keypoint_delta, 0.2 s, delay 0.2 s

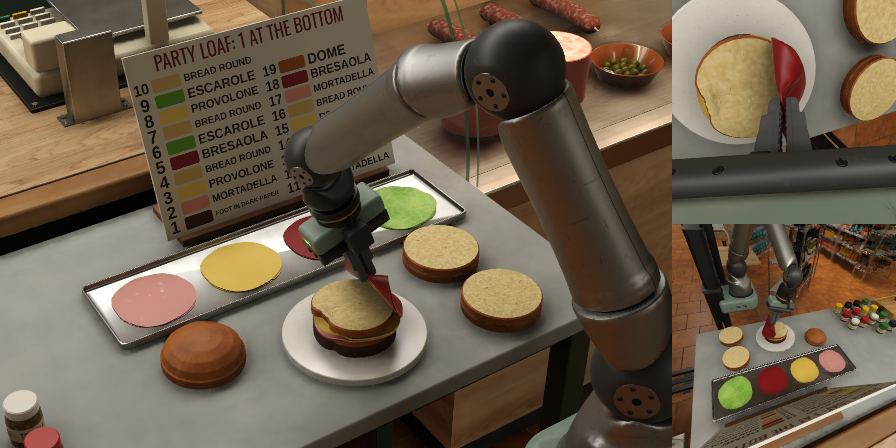R 31 951 1237, 29 94 18, 80 -34 50, 4. Camera 1070, -1 58 82, 100 1 0

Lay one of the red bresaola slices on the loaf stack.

R475525483475511486526488518
